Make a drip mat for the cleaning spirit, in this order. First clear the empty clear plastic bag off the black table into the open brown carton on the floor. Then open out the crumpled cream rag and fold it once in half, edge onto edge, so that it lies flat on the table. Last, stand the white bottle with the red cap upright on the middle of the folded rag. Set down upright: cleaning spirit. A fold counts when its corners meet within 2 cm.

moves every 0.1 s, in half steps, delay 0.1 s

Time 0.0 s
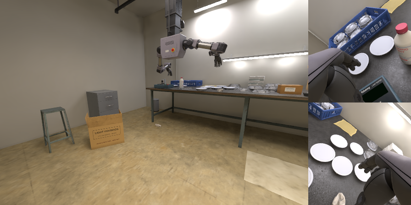C512 R720468694500600500563500577096t515488623i526605624m505606625r484606622l460602603e682429596 L577495854500600500437500423096t515512623i526395624m505394625r484394622l460398603e525473768

hold
B499500505
B498501517
B496501534
B494501549
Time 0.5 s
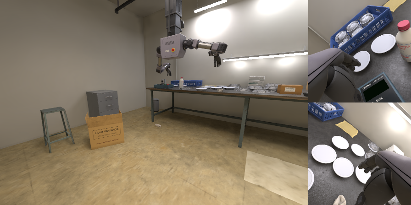C512 R719468699500600500561500580096t515488623i526605624m505606625r484606622l460602603e683429598 L570495854500600500439500421096t515512623i526395624m505394625r484394622l460398603e523473767

B493501561
B493502566
B492502567
B492502564
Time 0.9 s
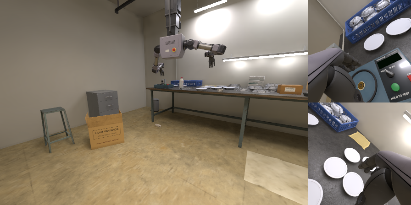C512 R709468724500600500545500589096t515488623i526605624m505606625r484606622l460602603e692430617 L535495850500600500455500411096t515512623i526395624m505394625r484394622l460398603e505473757

B493501557
B495501544
B497501528
B499500512
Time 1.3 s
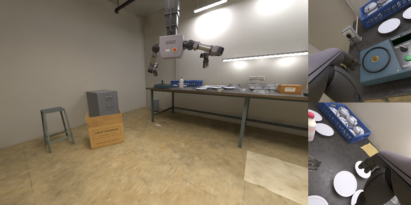C512 R696468745500600500530500595096t515488623i526605624m505606625r484606622l460602603e697430640 L504495841500600500470500405096t515512623i526395624m505394625r484394622l460398603e488473742

hold
hold
hold
hold
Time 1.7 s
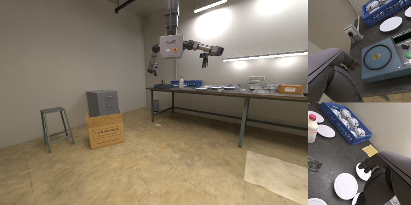C512 R696468745500600500530500595096t515488623i526605624m505606625r484606622l460602603e697429640 L504495840500600500470500405096t515512623i526395624m505394625r484394622l460398603e488473742

hold
hold
R493508505500498500500t500501500r500498500l500498501
R484518514500496500500t500508502i500496501m500498500r500495500l501497502
R470532527500492500500t500501500i500499500m500499500r500499500l500499500
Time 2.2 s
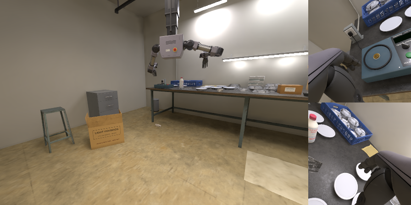C512 R696469746500600500529500596096t515488623i526605624m505606625r484606622l460601604e696435641 L504495840500600500470500405096t515512623i526395624m505394625r484394622l460398603e488473742

R462542533500490500500t500502501i500497501m500496500r500498500l500499501
R450554544500488500500t500503500i500496500m500495500r500496500l501498501
R441562551500484498500t500505500i499494500m500495500l501497501
R435568554498482498500t500505500i500496500m500495500r500495500l500498501
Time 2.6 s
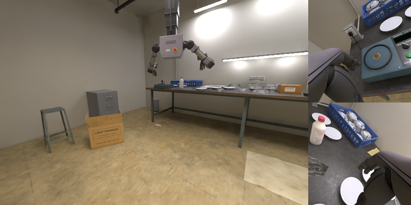C512 R687479754499600501521500598091t515494624i525599626m505601625r484600622l461597606e669474662 L504495840500600500470500405096t515512623i526395624m505394625r484394622l460398603e488473742

R434570556498484500500t500504501m500498500r500495500l500499501
R437568555500484500500t500517501i499491501m500495500r500495500l501497502
R437568555500484500500t500503500i500497500m500498500r500499500l500501500
R437568555500484500500t500500499i500497499m500495500r500497500l500499500
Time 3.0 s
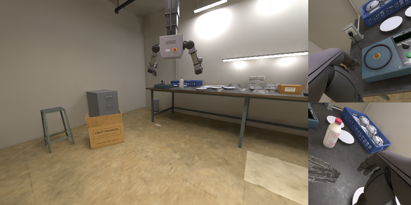C512 R673494766500600500509500600073t515506625i525592626m505596625r485594622l462594607e643485678 L504495840500600500470500405096t515512623i526395624m505394625r484394622l460398603e488473742

R439568555500484500500t500498499i500498499m500495500r500495500l500498501
R439568555500484498500t500502500i500496500m500495500l501495502
R439566555502484498500t500504500i500496500m500495500r500495500l501495501
R437568555502482500500t500504500i500496500m500495500r500496500l501495501
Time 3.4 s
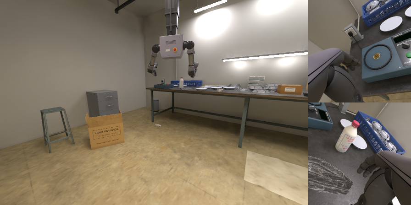C512 R661506776500600499498501600071t515504625i524590625m505591625r485590622l463591608e630487686 L504495840500600500470500405096t515512623i526395624m505394625r484394622l460398603e488473742

R439566553500484500500t500504500i500497500m500499500
R443560549500486500500t500516499i499491500m500496500
R452552542502488500500t500499500i500499500m500499500r500499500
R466538528502490500500t500496500m500498500
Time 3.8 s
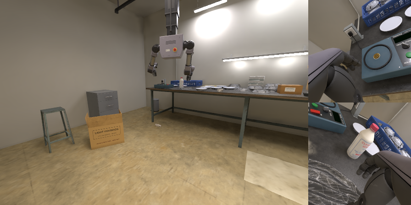C512 R647522789500600499485501599054t515515624i524582625m505586625r486586622l464586609e617484695 L504495840500600500470500405096t515512623i526395624m505394625r484394622l460398603e488473742

R480524518
R489512511500498500500
hold
hold
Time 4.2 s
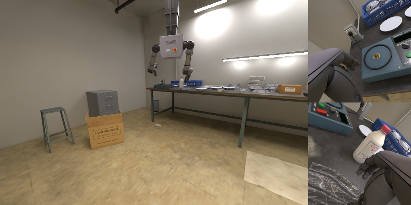C512 R643526793500600500481500598062t515508625i524585625m505585625r486586622l464586609e616483697 L504495840500600500470500405096t515512623i526395624m505394625r484394622l460398603e488473742

hold
hold
R500508500
R500520500
R498536500
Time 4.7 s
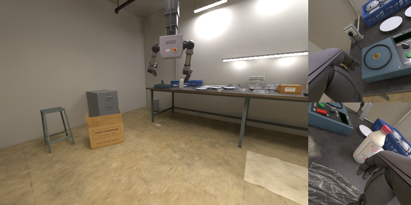C512 R643528793500600500482500598062t515508625i524585625m505585625r486586622l464586609e616483697 L504495840500600500470500405096t515512623i526395624m505394625r484394622l460398603e488473742

R498548500
R496562500
R496568500
R498564502
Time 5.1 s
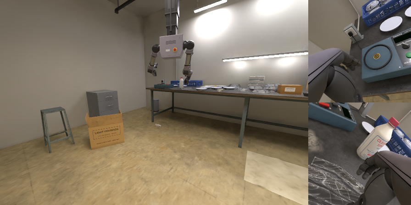C512 R642539793500600499481501598062t515508625i524585625m505585625r486586622l464586609e617484697 L504495840500600500470500405096t515512623i526395624m505394625r484394622l460398603e488473742

R498556502
R498538502
R498526500
hold
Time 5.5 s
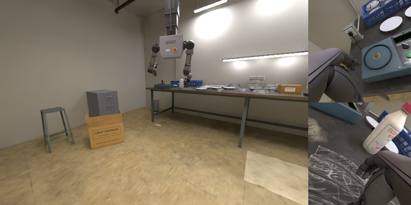C512 R642549793500600499482501598062t515508625i524585625m505585625r486586622l464586609e618483698 L504495840500600500470500405096t515512623i526395624m505394625r484394622l460398603e488473742

hold
R500500500
hold
hold
R500504500
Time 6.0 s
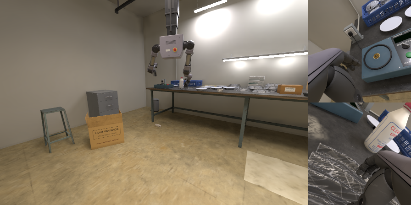C512 R642550793500600500482500598062t515508625i524585625m505585625r486586622l464586609e618483698 L504495840500600500470500405096t515512623i526395624m505394625r484394622l460398603e488473742

R500510500
R500512500
R500512500
R500510500
